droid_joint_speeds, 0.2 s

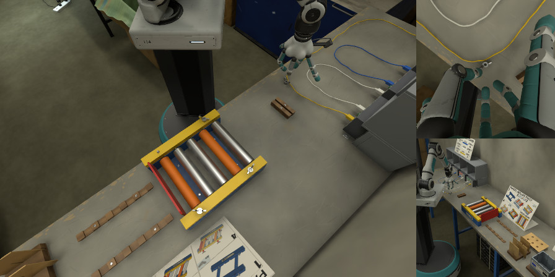R joints -84 38 110 4 30 136, 108 511 96, -3 5 -100, 56 -82 -5, 31, tips 0 -24 147, 111 -36 131, 14 19 147, -14 19 146, -113 -36 129. Torso joints 744. Camera 759 256 721, -43 -10 -90, -9 99 -7

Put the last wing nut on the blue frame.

[-0.03, 0.26, -0.09, 0.03, -0.17, 0.18, 0.80, 0.000, 0.000, 0.000, 0.000, 0.000, 0.000, 0.000, 0.000, 0.000, 0.000, 0.000, 0.000, 0.000, 0.000, 0.000, 0.000]
